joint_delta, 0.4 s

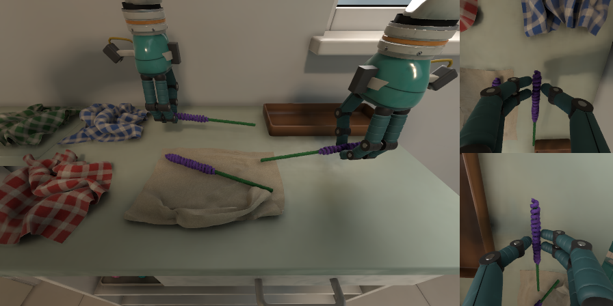R joints 76 62 -80 107 81 -75 -122, 429 -211 853, 1 -1 -100, -100 -9 -1, 13, tips 0 -16 145, 12 14 146, -12 14 146. L joints 95 41 -100 78 -80 65 50, 531 129 862, 3 0 -100, 100 -6 3, 14, tips 0 16 145, 12 -15 146, -12 -15 146. Torso joints 486. Base. Head 0 42. Camera 192 0 1049, 74 0 -67, 0 -100 0

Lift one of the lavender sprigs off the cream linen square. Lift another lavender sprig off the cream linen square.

R454572505475508537450487t500502499i500499500m500498499 L469419511338513503441486t500497499i500501499m500503499 B500500500
